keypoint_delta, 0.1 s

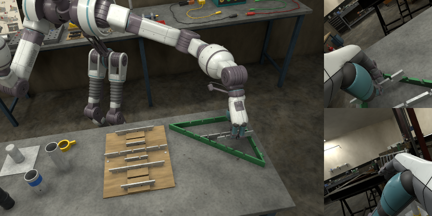R -747 403 798, 62 41 -67, -55 -38 -74, 119, tips 21 -14 152, 30 130 154, 6 130 155. L 245 823 695, 0 100 -5, -15 5 99, 0, tips 21 -48 153, 33 -68 154, 9 -68 155. Base. Camera 890, -6 68 73, 100 8 0

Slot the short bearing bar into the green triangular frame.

R500500500 L498501500503500500502500500t501483494i499508497m499509495 B500500500
